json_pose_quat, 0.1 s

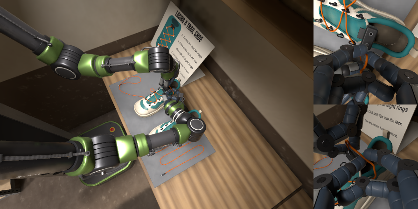R 589 -91 170, 43 81 -40, 83 -53 -19, 0, tips 0 -8 145, 12 6 145, -12 -21 98. L 587 -55 183, -2 -3 -100, 95 31 -3, 0, tips 0 8 146, 12 -6 145, -12 21 97. Base. Camera 356 -367 800, 19 36 -91, 88 -47 0
{"right": {"position": [0.589, -0.091, 0.170], "rotation": [0.331, -0.755, -0.358, -0.439], "gripper": 0.000, "thumb": [0.000, -0.008, 0.145], "index": [0.012, 0.006, 0.145], "middle": [-0.012, -0.021, 0.098]}, "left": {"position": [0.587, -0.055, 0.183], "rotation": [0.001, 0.589, 0.808, -0.020], "gripper": 0.000, "thumb": [0.000, 0.008, 0.146], "index": [0.012, -0.006, 0.145], "middle": [-0.012, 0.021, 0.097]}, "base": [0.000, 0.000, 0.000]}

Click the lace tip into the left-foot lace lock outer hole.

{"right": {"thumb": [0.000, -0.007, 0.145], "index": [0.012, 0.004, 0.145], "middle": [-0.012, -0.022, 0.097]}, "left": {"thumb": [0.000, 0.003, 0.142], "index": [0.012, -0.003, 0.143]}}
